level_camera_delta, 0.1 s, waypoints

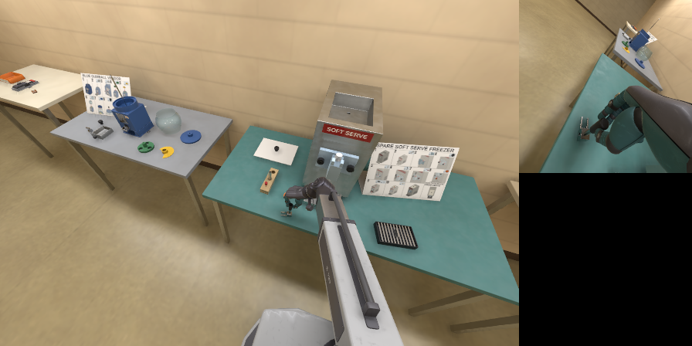R 158 861 553, 0 100 0, -85 0 53, 14, tips 15 33 122, 24 62 123, 6 61 122, -9 30 73, -17 31 64. Base. Head 21 48. Camera 961, 0 75 66, 100 0 0

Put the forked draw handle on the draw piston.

R500499500500500500487t501512496i499494499m499493497r500499496l501499496 B500500500 E499500
